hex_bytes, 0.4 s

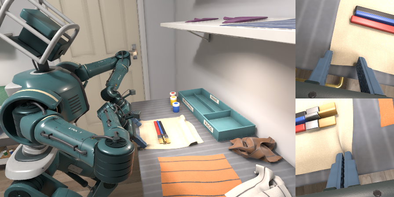R -54 481 654, 58 81 9, 13 1 -99, 2. L -83 478 843, 58 81 7, 14 -1 -99, 42. Base. Camera 498, -3 39 92, 100 7 0

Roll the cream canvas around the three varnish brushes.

800800800800800800FFF7D480783C8008008009E1800800800
